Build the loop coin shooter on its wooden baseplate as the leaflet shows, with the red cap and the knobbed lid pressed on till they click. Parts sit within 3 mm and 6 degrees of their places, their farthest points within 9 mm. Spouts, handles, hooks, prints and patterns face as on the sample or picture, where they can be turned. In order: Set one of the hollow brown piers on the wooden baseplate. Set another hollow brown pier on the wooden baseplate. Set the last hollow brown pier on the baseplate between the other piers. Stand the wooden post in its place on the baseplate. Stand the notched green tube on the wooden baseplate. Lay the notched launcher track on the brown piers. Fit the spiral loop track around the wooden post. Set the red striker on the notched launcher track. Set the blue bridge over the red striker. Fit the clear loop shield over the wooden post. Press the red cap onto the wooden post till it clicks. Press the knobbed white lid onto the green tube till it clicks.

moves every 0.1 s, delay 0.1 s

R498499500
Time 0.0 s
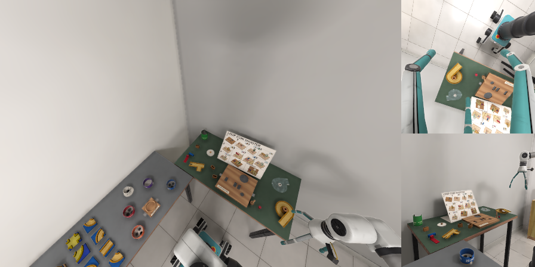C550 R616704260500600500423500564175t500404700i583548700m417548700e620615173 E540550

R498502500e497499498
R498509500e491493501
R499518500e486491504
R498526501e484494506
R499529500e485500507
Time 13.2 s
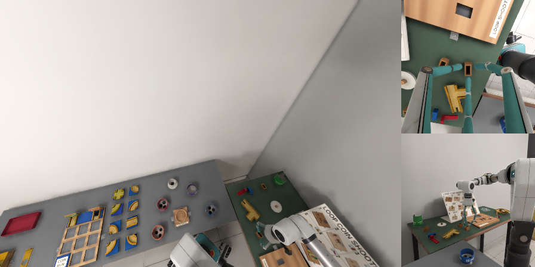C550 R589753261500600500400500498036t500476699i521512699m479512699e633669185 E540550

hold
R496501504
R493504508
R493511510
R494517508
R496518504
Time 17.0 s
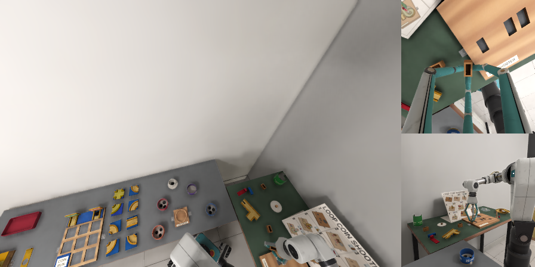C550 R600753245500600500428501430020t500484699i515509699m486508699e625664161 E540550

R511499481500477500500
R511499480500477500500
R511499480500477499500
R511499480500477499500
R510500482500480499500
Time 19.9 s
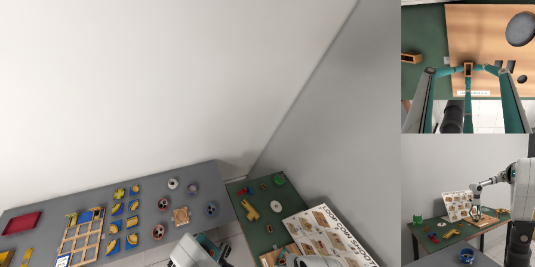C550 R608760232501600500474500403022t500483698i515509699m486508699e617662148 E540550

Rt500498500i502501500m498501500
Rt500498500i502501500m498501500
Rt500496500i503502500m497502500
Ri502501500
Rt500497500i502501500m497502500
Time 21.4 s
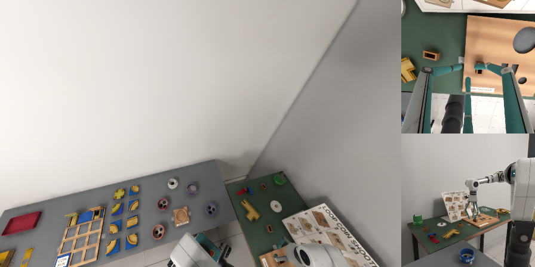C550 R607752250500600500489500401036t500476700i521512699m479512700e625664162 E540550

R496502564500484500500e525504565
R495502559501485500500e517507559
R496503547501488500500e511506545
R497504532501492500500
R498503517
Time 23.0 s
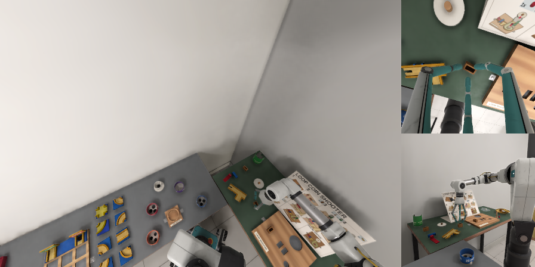C553 R583752309499600501545501410036t500476700i521512699m479512700e639665241 E518553

E339526
E341526
E351524
E370521
E396517
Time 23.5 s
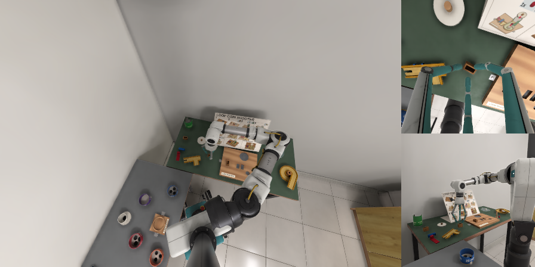C561 R497750348499600500596501473036t500476700i521512699m479512700e585663344 E470561

E428512
hold
hold
hold
hold
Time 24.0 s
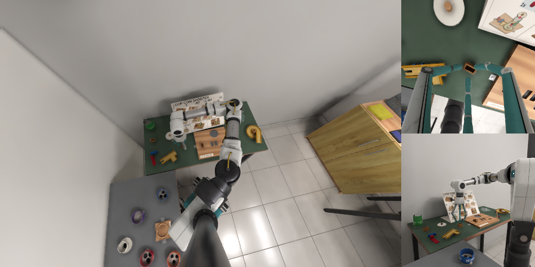C564 R461749343499600500600501504036t500476700i521512699m479512700e546662366 E452564

hold
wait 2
R500503498
R500508498500500499500
R500513498
R500515498
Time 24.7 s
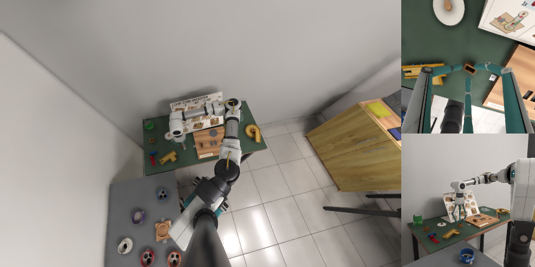C564 R460751343500600500600500505036t500476700i521512699m479512700e544663367 E452564

R500514498
R501511498
R500506499
hold
hold
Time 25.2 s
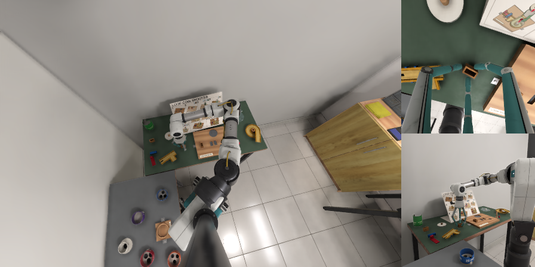C564 R461756343500600500600500505036t500476700i521512699m479512700e544665367 E452564

hold
Rt500503500i499499501m503498500
Rt500505500i494496501m505497500
Rt500505500i497498501m505497500
Rt500505500i495497500m505497500
Rt500501499i498499499m502499499
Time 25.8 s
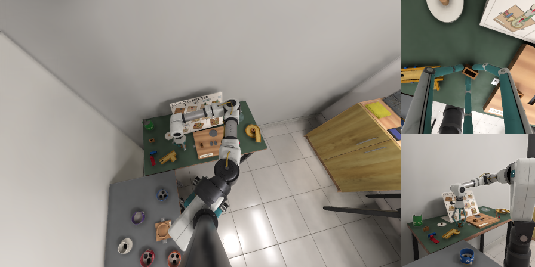C564 R461756343500600500600500505025t500481700i517510700m484509700e544665367 E452564

Rt500505498i492495497m507496497
Rt500509497i487493495m512494495
Ri487493496m513494496
Rm512494496
Ri488493496
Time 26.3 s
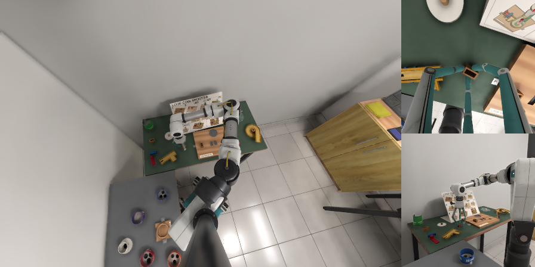C564 R461756343500600500600500505021t500484699i515508699m486508699e544665367 E452564

R500498499
R500493499t500508498
R502486499501502500500
R508476500501506500500
R517470501500510500500
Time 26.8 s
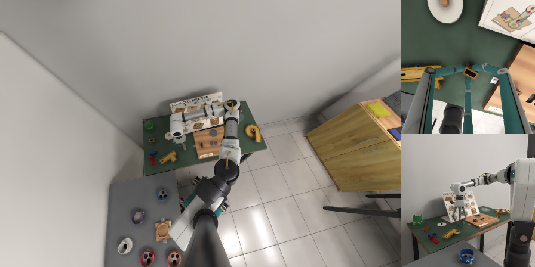C564 R461752343500600500600500502020t500484699i515508699m486508699e545663366 E452564

R527471502500515500500
R534476503500520500500
R538483504500522500500
R539488504500523500500
R539492504500523500500
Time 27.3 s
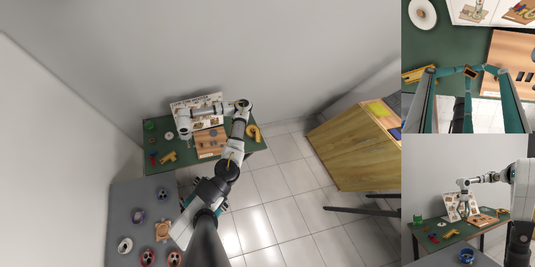C564 R475743345499600500597501474020t500484699i515508699m486508699e562659362 E452564

R539495504500523499500
R539496504500523499500i487494496
R538498504500523499500
R538498504500523500500
R539499504500523500500
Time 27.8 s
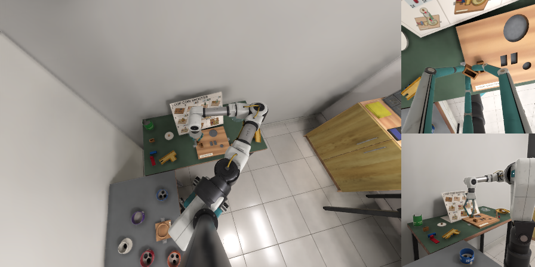C564 R492742347500600500582500443020t500484699i515509699m486508699e580657352 E452564

R539499504500524500500
R539499504500524499500
R538499504500523499500
R538500504500523499500e536495465
R539501504501523500500e535497462
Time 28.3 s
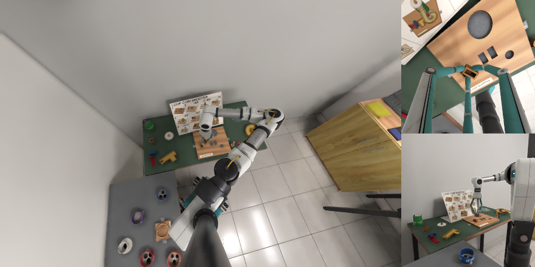C564 R509742350500600500557500418020t500484699i515509699m486508699e595653339 E452564

R539503504501523500500e532496462
R538505504500523500500
R537510504500522500500
R528514503500517499500
R518516502500511500500
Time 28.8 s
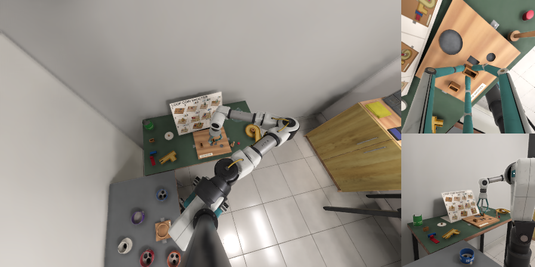C564 R525746353500600500526500404020t500484699i515509699m486508699e606651325 E452564

R508512500
R503506499
hold
hold
hold
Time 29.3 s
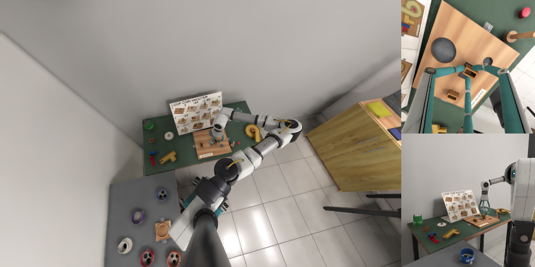C564 R527749353500600500522500403020t500484699i515509699m486508699e607650324 E452564

hold
hold
hold
R499498500
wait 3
R500502499501500499500
R499506499501499498500
R499508499
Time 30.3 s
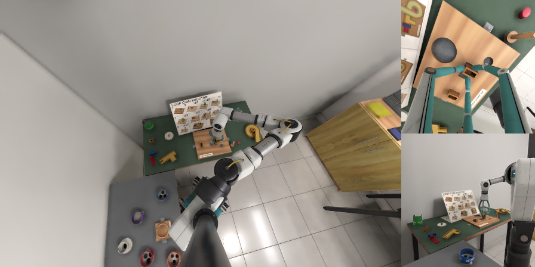C564 R527749353500600501522500403020t500484699i515509699m486508699e606651325 E452564

R499508499500499498500
R500508499t500507498i487493495m512495496
R500508498
R500507499
R500507499
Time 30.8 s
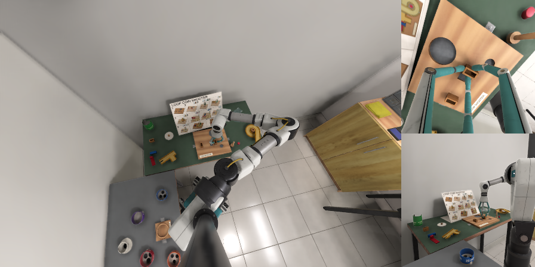C564 R527753353503600501523500403020t500484699i514509699m486508699e605651327 E452564

hold
hold
hold
Rt500503499i493497498m506498499
Rt500501500i500500501m500500501
Rt500499500i501500500m499500500
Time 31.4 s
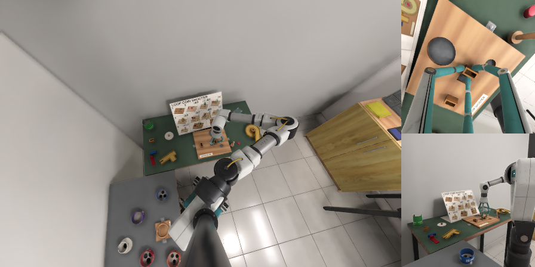C564 R527754353503600501523500403021t500484699i515509699m485508699e605651328 E452564

Rt500498500i501501500m499501500
Rt500497500i502501499m499501499
Rt500497500i502502500m498502500
Rt500496500i504502500m496503500
Rt500496500
Ri503501500
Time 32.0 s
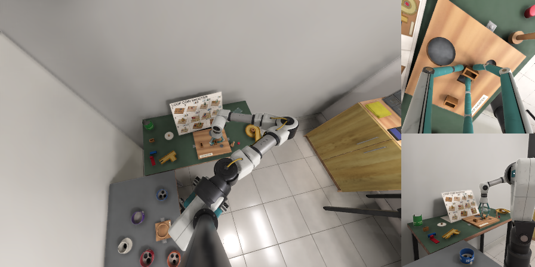C564 R527755353503600501523500403031t500479699i519511699m481511699e604651328 E452564

Rt500498501m499501500
R500495499
R500488499
R497480499e504503494
R491476499500501500500
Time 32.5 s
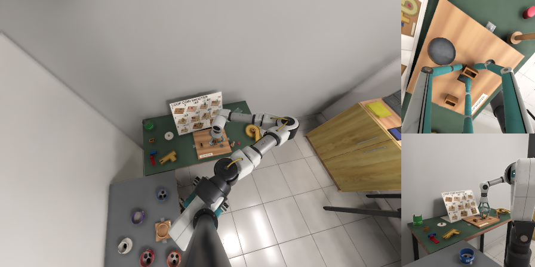C564 R527752353502600501524500403035t500476700i521512699m479512699e605651327 E452564

R479478500500502500500
R464485500500503500500
R450491501500504500500
R441496502500505500500
R437498502500506501500
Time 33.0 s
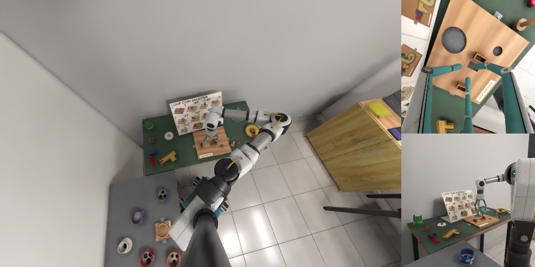C564 R511746354503600501519500402035t500476700i521512699m479512699e595654340 E452564

R435500501500506501500
R436500501500506501500
R436500501500506501500
R436500501501506501500e441508532
R436500500501505500500e440505529
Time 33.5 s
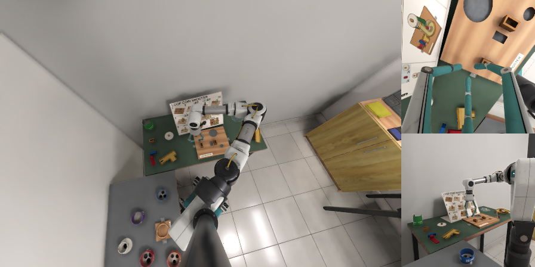C564 R483746355502600500510500400035t500476700i521512699m479512699e569659358 E452564

R436500501501505500500e439503525
R437500501500505501500
R437499502500506501500
R437499501501506501500
R436500501501506501500
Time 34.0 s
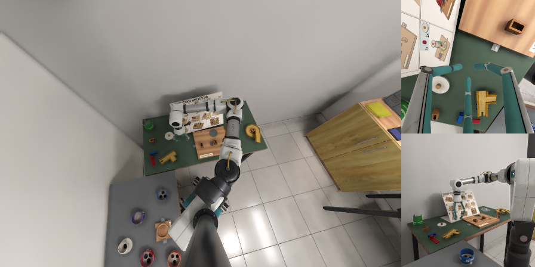C564 R456747356502600500501500400035t500476700i521512699m479512699e541660367 E452564

R436500501501505501500
R436500501500505501500
R437499501500506501500
R437500501500506501500
R437500501501506501500
